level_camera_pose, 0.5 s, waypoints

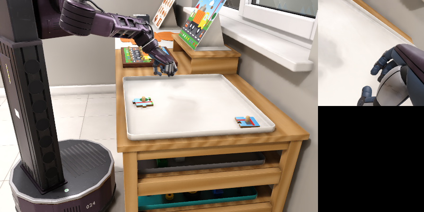R 28 356 1005, 1 100 0, 97 -1 -23, 12, tips 14 22 90, 15 57 91, 5 37 62, -8 34 56, -18 32 50. Base. Camera 1161, 1 43 90, 100 -2 0
R507589501501600500597499477012t500500500i500500500m500500500r500500500l500500500 B500500500

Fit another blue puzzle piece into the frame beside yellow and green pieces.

R490591474501600501580500440013t500499500i500501500
